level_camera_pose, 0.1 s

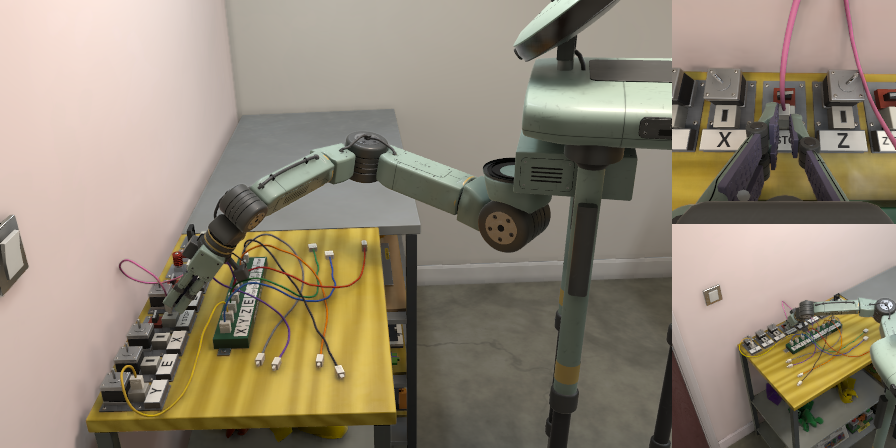R -350 692 1179, -62 78 1, 1 -1 100, 11. Base. Camera 754, -2 42 91, 100 5 0
R413673545438578501501499600011 B500500500

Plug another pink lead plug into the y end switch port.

R413674545438578501501499600000
